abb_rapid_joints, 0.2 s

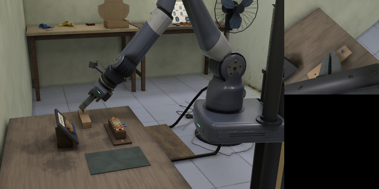R joints -12 39 101 -99 15 115, 607 58 55, 69 -12 -71, -17 -99 0, 4. Torso joints 455. Camera 454 1231 490, -5 -95 -32, -100 6 0
MoveAbsJ [-12.0,39.3,100.5,-99.0,15.2,115.2], vmax, fine, tool0;
g_MoveTo 4.0;
Set_torso [455.0];

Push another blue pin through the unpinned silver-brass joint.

MoveAbsJ [-12.0,39.3,100.2,-96.9,15.1,113.2], vmax, fine, tool0;
g_MoveTo 1.7;
